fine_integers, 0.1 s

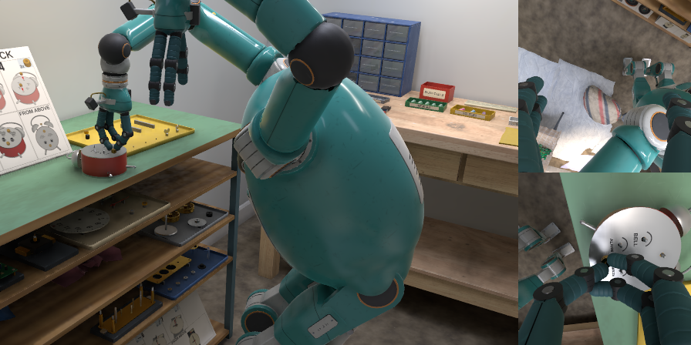R 483 -35 74, 1 0 -100, 88 -47 1, 0, tips 0 -4 142, 12 11 144, -12 -9 127. L 248 362 328, 0 0 -100, 0 -100 0, 126, tips 0 75 145, 12 -74 147, -12 -74 147. Base. Camera 14 1334 559, 8 -93 -36, -99 -11 6
48263,-3460,7430,26894,16082,112,0,0,-423,14247,1151,1084,14365,-1151,-947,12736,24765,36210,32786,-31410,2,-11,12610,0,7514,14544,1151,-7408,14653,-1152,-7408,14653,0,0,0

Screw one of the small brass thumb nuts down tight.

48071,-3099,7130,29971,9094,79,0,0,1966,12557,1152,-1419,12986,-1152,-1369,12551,24843,36239,32755,-31419,8,-6,12610,0,7514,14544,1151,-7408,14653,-1152,-7408,14653,-10,1,3
